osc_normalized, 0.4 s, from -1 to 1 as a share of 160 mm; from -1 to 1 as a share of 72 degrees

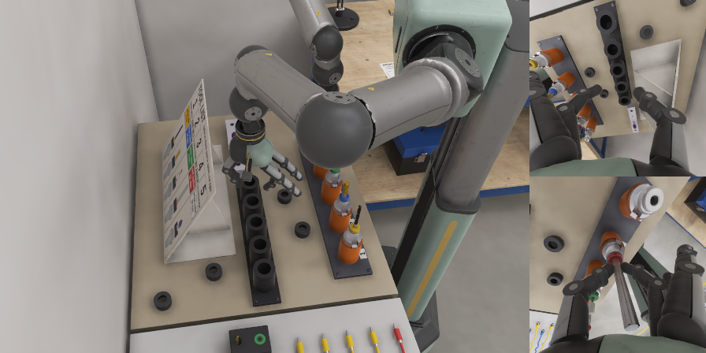R 257 -24 1024, -9 -10 -99, -61 -78 13, 6, tips 0 -13 144, 23 87 141, 0 11 146, -23 79 145. L 416 282 1135, -2 -1 -100, 100 0 -2, 46, tips 0 33 145, 23 -103 129, 0 -31 147, -23 -102 129. Base. Camera 289 984 1951, 9 -66 -74, -99 -15 1

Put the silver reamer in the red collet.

[0.000, -0.001, -0.022, 0.000, 0.000, 0.000, 1.00, 0.000, -0.036, 0.014, 0.000, 0.000, 0.000, 0.000, 0.055, 0.033, 0.000, 0.000, 0.000, 0.000, 0.000, 0.000, 0.000, 0.000, 0.000, 0.27, 0.000, 0.000, 0.000, 0.000, 0.000, 0.000, 0.000, 0.000, 0.000, 0.000, 0.000, 0.000, 0.000, 0.000, 0.000]
